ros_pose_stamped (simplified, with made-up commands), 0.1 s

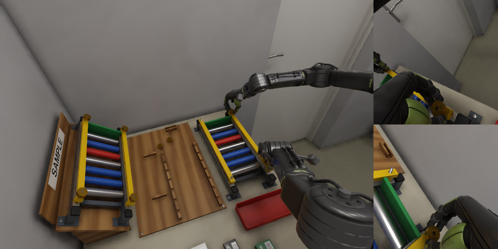R 575 -336 98, 0 0 -100, 88 -47 0, 18, tips 15 31 124, 25 62 126, 6 65 125, -10 41 57, -22 41 52. L 385 -60 95, 1 0 -100, -3 100 0, 18, tips 15 -30 124, 24 -64 125, 6 -63 125, -9 -41 58, -21 -40 52. Base. Camera 504 471 782, 26 -67 -70, -95 -31 -6
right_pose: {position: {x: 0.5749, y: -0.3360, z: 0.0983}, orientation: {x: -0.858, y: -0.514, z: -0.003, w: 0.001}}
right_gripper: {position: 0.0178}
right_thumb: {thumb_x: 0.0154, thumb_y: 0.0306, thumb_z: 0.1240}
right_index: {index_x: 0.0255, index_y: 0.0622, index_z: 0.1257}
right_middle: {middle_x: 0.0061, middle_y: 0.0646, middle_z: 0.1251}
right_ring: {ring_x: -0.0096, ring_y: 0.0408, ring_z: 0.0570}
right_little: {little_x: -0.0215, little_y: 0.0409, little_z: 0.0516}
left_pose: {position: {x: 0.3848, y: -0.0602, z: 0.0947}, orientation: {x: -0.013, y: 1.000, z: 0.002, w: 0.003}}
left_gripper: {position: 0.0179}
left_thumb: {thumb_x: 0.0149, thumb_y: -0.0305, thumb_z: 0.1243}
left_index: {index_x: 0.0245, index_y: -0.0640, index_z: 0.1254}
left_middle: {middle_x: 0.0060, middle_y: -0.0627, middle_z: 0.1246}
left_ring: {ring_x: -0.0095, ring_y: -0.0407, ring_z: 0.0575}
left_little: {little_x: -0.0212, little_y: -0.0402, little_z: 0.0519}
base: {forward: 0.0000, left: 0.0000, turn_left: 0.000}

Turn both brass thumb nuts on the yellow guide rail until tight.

right_pose: {position: {x: 0.5752, y: -0.3359, z: 0.0984}, orientation: {x: -0.913, y: -0.407, z: -0.001, w: -0.001}}
right_gripper: {position: 0.0027}
right_thumb: {thumb_x: 0.0175, thumb_y: 0.0514, thumb_z: 0.1169}
right_index: {index_x: 0.0219, index_y: 0.0490, index_z: 0.1216}
right_middle: {middle_x: 0.0060, middle_y: 0.0531, middle_z: 0.1208}
right_ring: {ring_x: -0.0097, ring_y: 0.0414, ring_z: 0.0564}
right_little: {little_x: -0.0212, little_y: 0.0410, little_z: 0.0512}
left_pose: {position: {x: 0.3859, y: -0.0605, z: 0.0947}, orientation: {x: 0.092, y: 0.996, z: 0.002, w: 0.002}}
left_gripper: {position: 0.0026}
left_thumb: {thumb_x: 0.0168, thumb_y: -0.0570, thumb_z: 0.1148}
left_index: {index_x: 0.0215, index_y: -0.0495, index_z: 0.1204}
left_middle: {middle_x: 0.0054, middle_y: -0.0523, middle_z: 0.1202}
left_ring: {ring_x: -0.0105, ring_y: -0.0417, ring_z: 0.0566}
left_little: {little_x: -0.0211, little_y: -0.0407, little_z: 0.0514}
base: {forward: -0.0002, left: 0.0000, turn_left: 0.000}
